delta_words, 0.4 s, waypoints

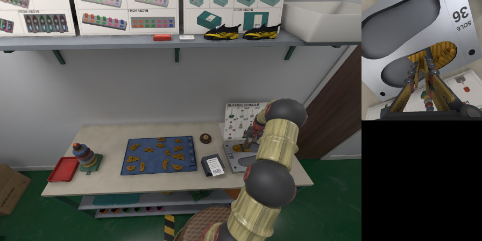R 484 886 602, -1 100 0, -94 -1 34, 10. Base. Camera 951, 0 72 70, 100 0 0

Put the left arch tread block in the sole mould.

R left 8 down 10 near 1 tipaway 0 close 3 B500500500
